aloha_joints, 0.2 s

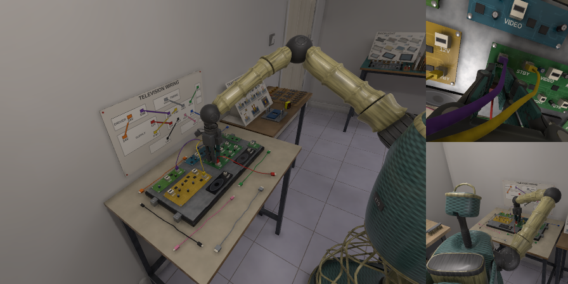R joints 127 37 39 97 119 64 65, 788 -262 74, 0 0 -100, -44 -90 0, 17. Torso joints 517. Base. Camera 584 549 718, 20 -81 -55, -98 -20 -7
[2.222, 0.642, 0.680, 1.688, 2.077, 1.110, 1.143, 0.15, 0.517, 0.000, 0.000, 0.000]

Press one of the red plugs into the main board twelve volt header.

[2.220, 0.642, 0.682, 1.683, 2.085, 1.120, 1.136, 0.24, 0.517, 0.000, 0.000, -0.001]
